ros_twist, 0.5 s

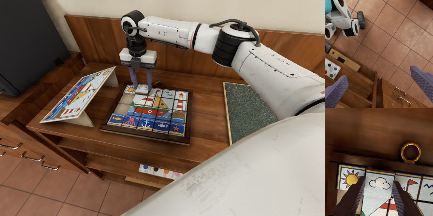R 596 -200 45, 0 0 -100, -64 -76 0, 55. L 280 359 284, 0 0 -100, 0 100 0, 128. Base. Head -30 50. Camera 137 -38 464, 56 -32 -77, -50 -87 0

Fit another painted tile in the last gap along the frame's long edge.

right_twist: {linear: {x: -0.001, y: 0.002, z: -0.018}, angular: {x: 0.00, y: 0.00, z: -0.02}}
right_gripper: {position: 0.070}
left_twist: {linear: {x: 0.000, y: 0.000, z: 0.000}, angular: {x: 0.00, y: 0.00, z: 0.00}}
left_gripper: {position: 0.128}
cmd_vel: {linear: {x: 0.000, y: 0.000}, angular: {z: 0.000}}
head: {pan: 0.00, tilt: 0.00}
